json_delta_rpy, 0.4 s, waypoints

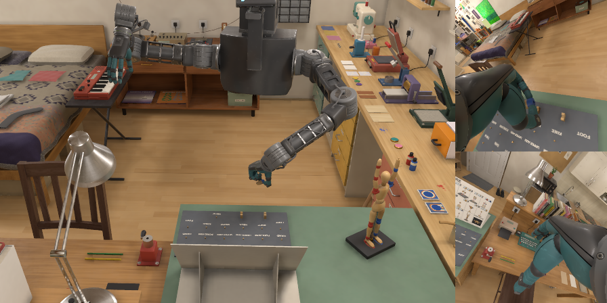R 478 -434 609, 0 0 -100, 100 0 0, 96, tips 15 -12 123, 21 106 124, 4 106 125, -13 107 122. L 497 96 200, -6 5 -100, 64 77 0, 8, tips 18 -27 106, 19 -55 108, 6 -44 71, -10 -41 63. Base. Camera 1866 241 1186, -84 -17 -52, -20 98 0

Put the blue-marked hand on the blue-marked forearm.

{"right": {"position": {"x": 0.1, "y": 0.0, "z": 0.4}, "thumb": {"thumb_x": 0.0, "thumb_y": 0.1, "thumb_z": 0.0}, "index": {"index_x": 0.0, "index_y": -0.1, "index_z": 0.0}}, "left": {"position": {"x": 28.3, "y": 56.2, "z": 72.3}, "rotation": {"roll": -3.4, "pitch": -2.2, "yaw": 27.4}, "grip": 0.06, "thumb": {"thumb_x": -0.3, "thumb_y": -1.0, "thumb_z": -1.2}, "index": {"index_x": 0.0, "index_y": 1.8, "index_z": -0.9}, "middle": {"middle_x": -0.1, "middle_y": 0.2, "middle_z": 0.4}, "ring": {"ring_x": 0.0, "ring_y": -0.1, "ring_z": 0.0}}}
